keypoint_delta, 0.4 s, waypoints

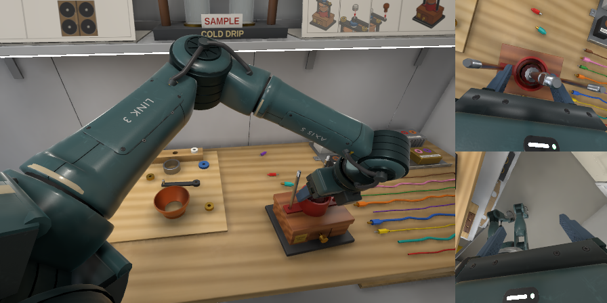R 394 179 -43, 0 100 0, 82 0 -57, 110. L 211 377 357, -11 88 46, 98 1 21, 75. Base. Head 35 35. Camera 1259, 0 58 82, 100 0 0

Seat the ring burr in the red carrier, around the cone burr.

R500500500 L479459455 B500500500 E500500
